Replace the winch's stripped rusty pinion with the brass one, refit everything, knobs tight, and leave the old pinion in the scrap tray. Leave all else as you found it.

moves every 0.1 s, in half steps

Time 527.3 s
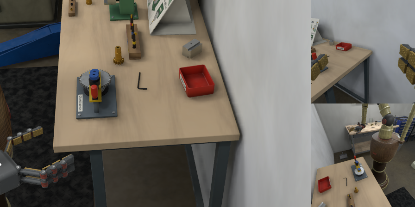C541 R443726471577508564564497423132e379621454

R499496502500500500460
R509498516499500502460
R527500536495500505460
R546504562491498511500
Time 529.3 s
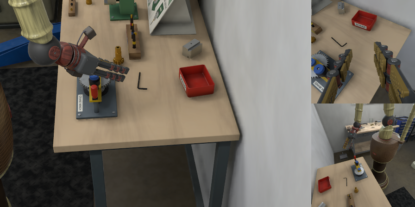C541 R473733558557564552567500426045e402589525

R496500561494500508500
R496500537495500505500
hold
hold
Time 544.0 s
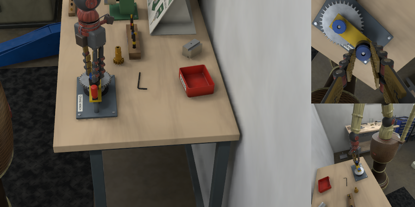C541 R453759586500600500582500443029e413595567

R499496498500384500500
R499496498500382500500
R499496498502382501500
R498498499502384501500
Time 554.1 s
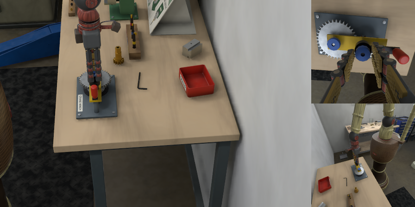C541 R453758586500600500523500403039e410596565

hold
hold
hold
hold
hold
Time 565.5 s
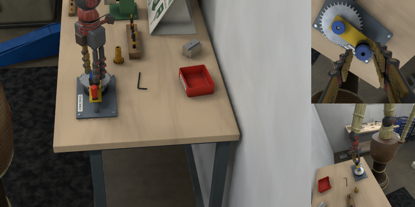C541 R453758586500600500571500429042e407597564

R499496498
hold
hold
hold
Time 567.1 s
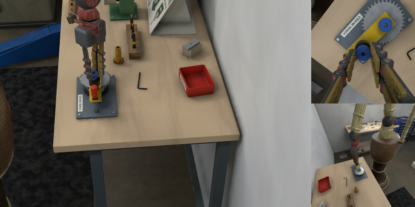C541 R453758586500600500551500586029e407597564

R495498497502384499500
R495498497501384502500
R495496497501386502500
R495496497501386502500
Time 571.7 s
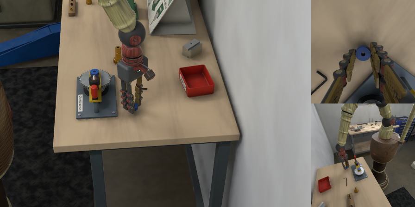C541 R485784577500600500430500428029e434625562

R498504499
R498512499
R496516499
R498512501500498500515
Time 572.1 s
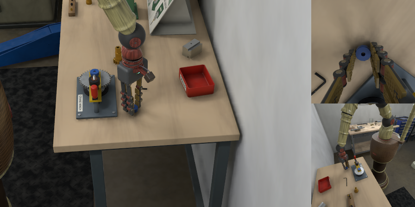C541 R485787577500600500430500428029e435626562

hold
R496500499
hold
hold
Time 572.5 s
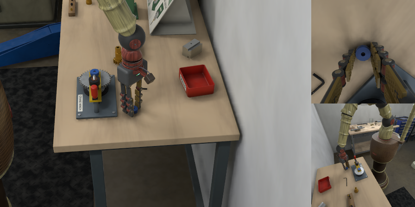C541 R485788577500600500431500428035e435627562

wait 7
R498496499
hold
hold
hold
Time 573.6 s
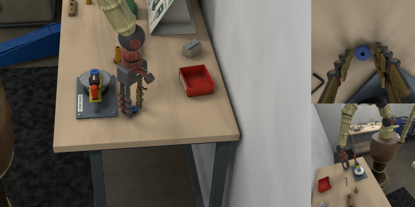C541 R485788577500600500431500428045e435627562

R498472499500504500507
R496444499500510500500
R488416503501520498500
R475408507500530500500
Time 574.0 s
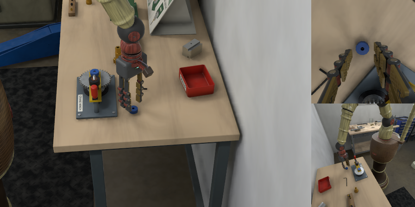C541 R484779577500600500426500433045e431620561

R461406511500536500500
R452410515500536500500
R443416518501536502500
R439420519499536502500
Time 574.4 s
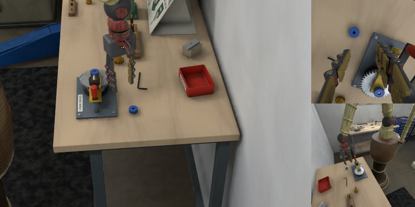C541 R475761580501600500411501454052e418605560

R431428519499538502500
R425434521501536502500
R423450522501534502500
R429468520501530502500
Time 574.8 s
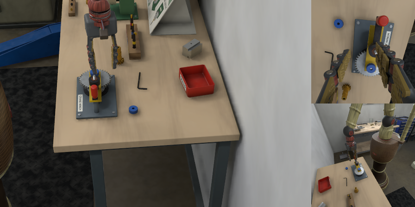C541 R460748584501600500402501478051e403593560

R449496512501522502500
R474518505501514502500
R492520500
hold
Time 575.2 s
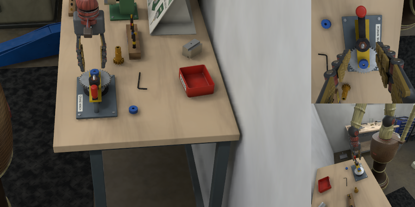C541 R453750586500600500401500489052e401593561

R499496498500500500500
hold
hold
R499514496
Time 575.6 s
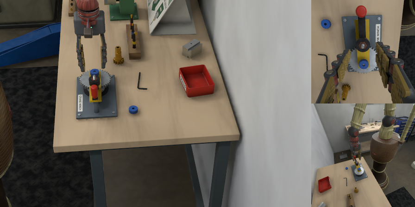C541 R453749587500600500401500489052e401593561

R501534496
R499548496
R499550498
R499542498
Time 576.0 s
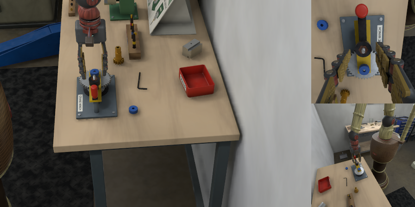C541 R453758586500600500401500489052e407598564

R497532497
R497522497
R497516497
R499508498
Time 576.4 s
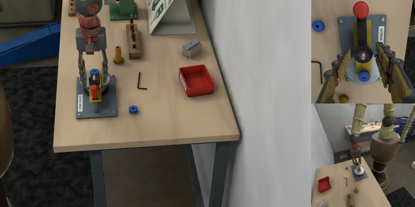C541 R453764586500600500401500489052e410602566

hold
hold
R499496496502500499475
R499498496
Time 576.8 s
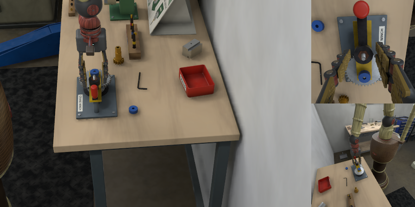C541 R453765586500600500401500489052e410602565

R499498496500500500500
hold
hold
hold
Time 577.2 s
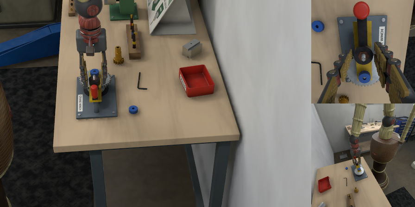C541 R453765586500600500401500489041e410602566

R498498499
hold
hold
hold
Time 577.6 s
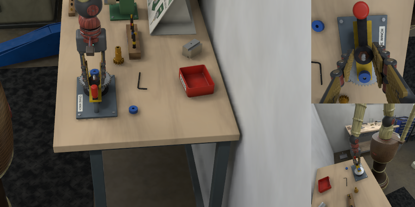C541 R453765586500600500401500489036e410602566

hold
hold
R498474499
R499452496500502500500
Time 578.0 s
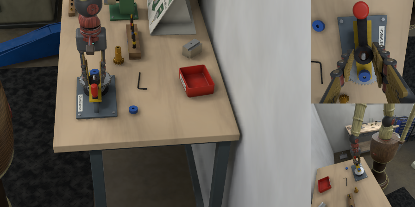C541 R453763586500600500401500489036e410602565

R499436496500506500500
R501438489500516500500
R511454464500538500500
R520476436500562500500
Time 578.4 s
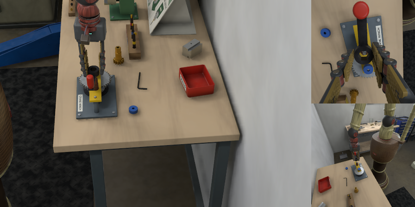C541 R454753582500600501400500509036e403595561

R525504418500576500500
R525528412500582500500
R518548416498584501500
R512560424498584501500
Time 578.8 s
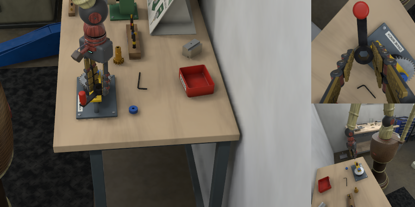C541 R460760565500600502422499563036e409597552

R505570436498584499500
R504578449498582499500
R500580465498578499500
R500578477498570501500
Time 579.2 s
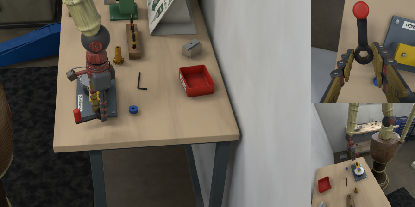C541 R461776555501600501469499595036e421608548

R497564488500552500500
R497546497500534500500
R496522501499516498500
hold
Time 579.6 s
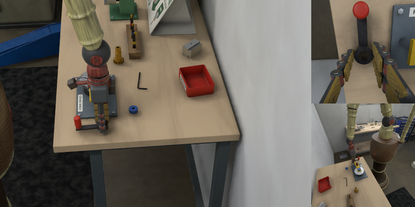C541 R461785554501600501490499599036e427617548

hold
hold
hold
R500496500501500502500
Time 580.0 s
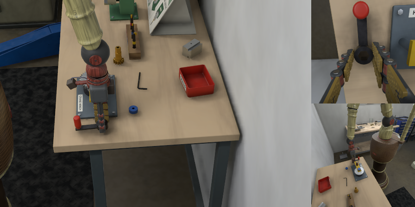C541 R461785554501600501490499599036e427617548

R498500501
R498508501
R496512501
R498512501
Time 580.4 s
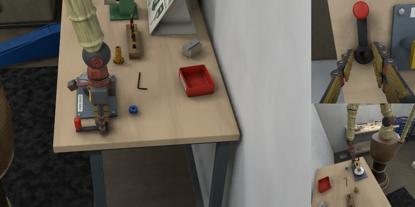C541 R461787555501600501490499599036e428618548

R498508501500500500516
R498504501
hold
hold
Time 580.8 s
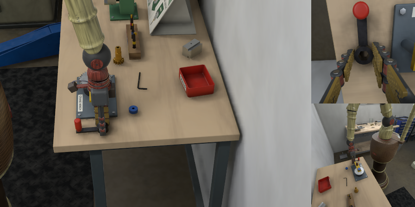C541 R461789555501600501490499599036e429620549

hold
hold
hold
hold
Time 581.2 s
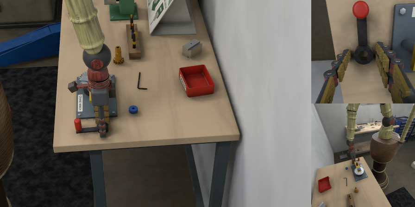C541 R461789555500600501490499599052e429620549

hold
hold
R498472501500504500492
R498444501500512500500
R499424504500534500500
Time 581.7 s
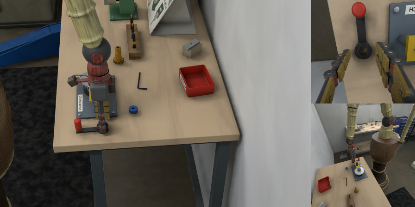C541 R461782555501600501496499600052e426616548

R496420509499558502500
R498418521499572502500
R501420533499578502500
R498428544499578502500
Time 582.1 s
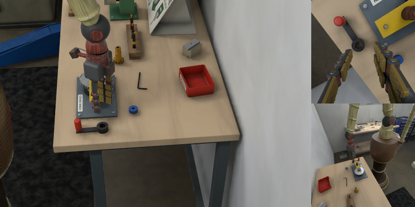C541 R461766560500600500546499589044e417604550

R497436555501576502500
R493446564500576500500
R492454569500578500500
R488464574499578502500
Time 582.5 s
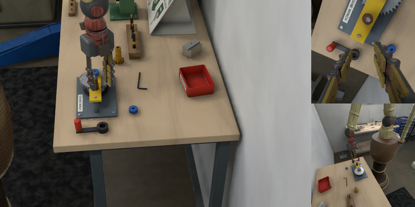C541 R459756573500600500585500552044e409597555

R488472576501578502500
R485482579500578500500
R480490578500578500500
R478498579500576500500
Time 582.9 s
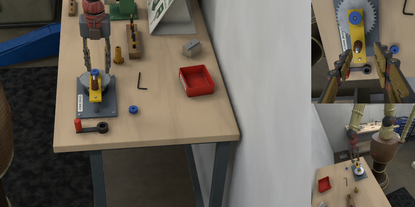C541 R456753590500600499600500500044e405596563

R477506575500576500500
R477518567502572499500
R480526553502564499500
R486532531502546499500
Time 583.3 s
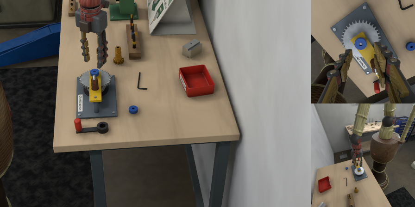C541 R452757604500600499589500454044e405599572

R493532512502528499500
R496520499502514501500
hold
R499496496
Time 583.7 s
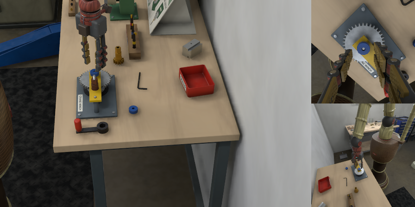C541 R451761604499600500584501446044e407602574

hold
hold
hold
R501498498
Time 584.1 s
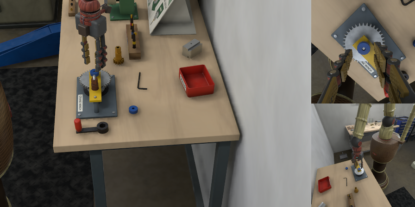C541 R451761604499600500584501446044e407602574

hold
hold
hold
R499512496499500498500
R499526496
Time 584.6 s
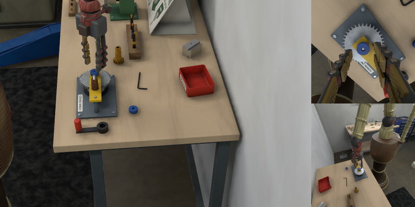C541 R452762604500600500584500446044e407602575

R497532497
R499524498
R499520496
R496516495499500498500
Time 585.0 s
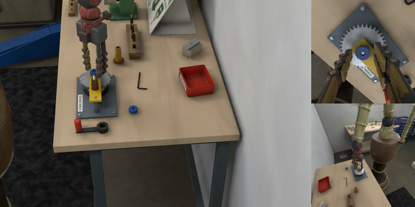C541 R451768604500600500584500446044e410607577

R497508497
hold
hold
R499496496500500500473
R501498496
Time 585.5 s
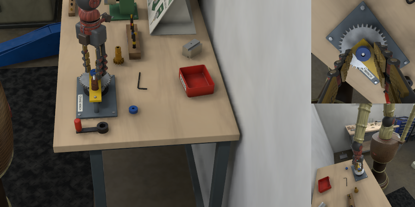C541 R451770604500600499584499446044e411607577

hold
R499498498
hold
hold
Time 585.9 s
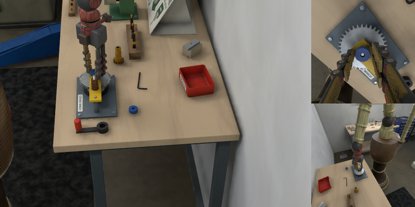C541 R451770604500600499584499446032e411608577

hold
hold
hold
hold
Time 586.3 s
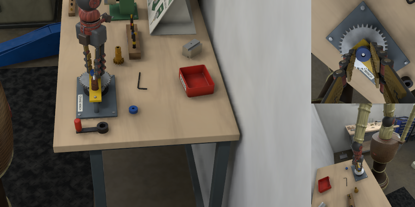C541 R451770604500600499584500446029e411608577

hold
hold
R501496496502454499500
R501496496502410499500
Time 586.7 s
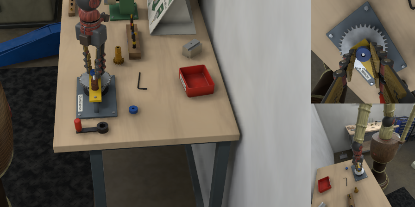C541 R451770604500600500593499463029e411608577

R501496496500386500500
R501496496500386500500
R501496496501386502500
R501496498501386502500
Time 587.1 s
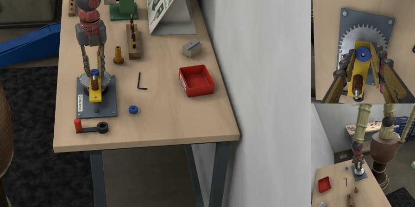C541 R451770604501600500591499541029e411608577

R501496498501386502500
R501496498501386502500
R501496498500386500500
R501496498498386501500
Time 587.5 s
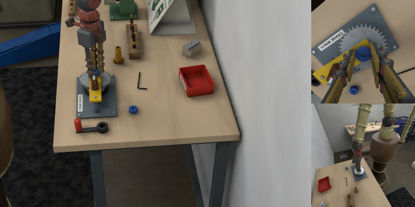C541 R451770604501600500534500594029e411608577

R501496498498386501500
R499496498500386500500
R499496498500386500500
R499496498498386501500
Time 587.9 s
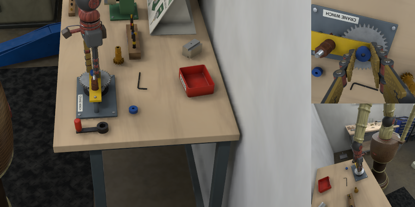C541 R451770604501600500455500589029e411608577

R499496498500386500500
R499496498500388500500
R499496498500388500500
R499496496500388500500
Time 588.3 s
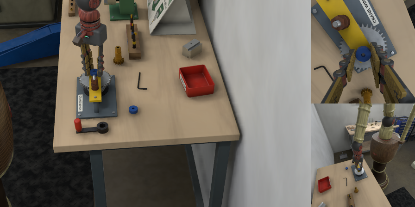C541 R451770604500600500404500530029e411608577

R499496496500386500500
R499496496500386500500
R499496496500388500500
R499496496500388500500
